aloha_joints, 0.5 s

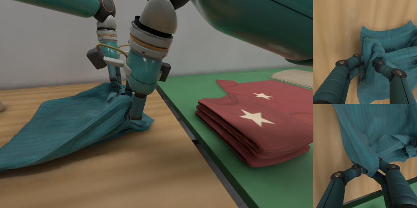R joints 73 29 -57 113 54 -88 74, 418 59 73, 23 31 -92, 94 19 29, 0, tips 0 -4 142, 12 10 146, -12 -3 140. L joints 94 40 -75 60 -86 87 -126, 589 149 71, -10 -3 -99, -96 -26 11, 2, tips 0 20 144, 12 1 144, -12 1 145. Torso joints 454. Base. Head 0 30. Camera 197 0 223, 87 0 -50, 0 -100 0
[1.642, 0.693, -1.308, 1.038, -1.506, 1.523, -2.197, 0.02, 0.000, 0.020, 0.144, 0.012, 0.001, 0.144, -0.012, 0.001, 0.145, 1.275, 0.508, -0.989, 1.973, 0.948, -1.537, 1.296, 0.00, 0.000, -0.004, 0.142, 0.012, 0.010, 0.146, -0.012, -0.003, 0.140, 0.454, 0.000, 0.000, 0.000, 0.000, 0.523]

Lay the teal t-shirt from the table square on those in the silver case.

[1.656, 0.698, -1.303, 1.039, -1.499, 1.539, -2.198, 0.00, 0.000, -0.008, 0.130, 0.012, 0.019, 0.133, -0.012, 0.022, 0.132, 1.284, 0.506, -0.980, 1.991, 0.960, -1.557, 1.311, 0.00, 0.000, 0.017, 0.129, 0.012, -0.013, 0.134, -0.012, -0.011, 0.135, 0.454, 0.000, 0.000, 0.000, 0.000, 0.523]
